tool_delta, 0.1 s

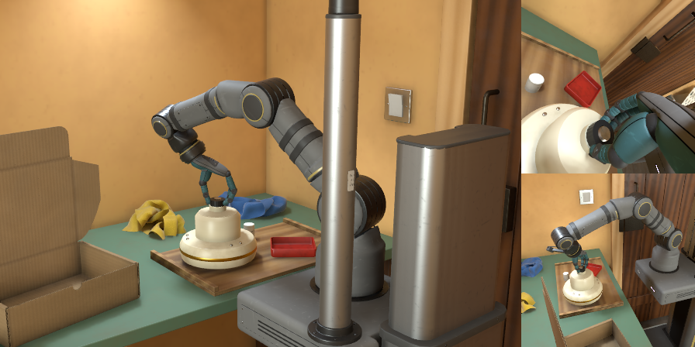R -102 460 1554, 0 100 0, 100 0 -8, 27, tips 12 20 104, 20 60 105, 5 59 104. Base. Camera 617, 0 25 97, 100 0 0

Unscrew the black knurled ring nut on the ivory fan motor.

R500501499500500449485t503519494i499492498m500492497 B500500500
